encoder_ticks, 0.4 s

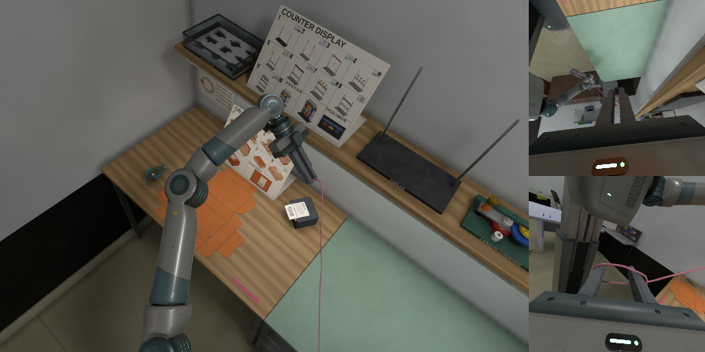R joints 21 41 -28 114 129 -96 93, 324 -134 1039, -65 73 -19, 69 68 25, 53. L joints 114 40 -87 51 141 -98 -62, 697 257 1423, -1 -75 -66, 100 0 0, 11. Torso joints 790. Base. Camera 68 47 2308, 49 30 -82, 64 -76 11
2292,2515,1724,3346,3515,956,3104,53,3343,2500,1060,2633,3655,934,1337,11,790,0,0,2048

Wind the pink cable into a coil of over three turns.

2235,2456,1717,3302,3375,1100,3082,53,3424,2423,1051,2663,3665,964,1455,0,790,0,0,2048
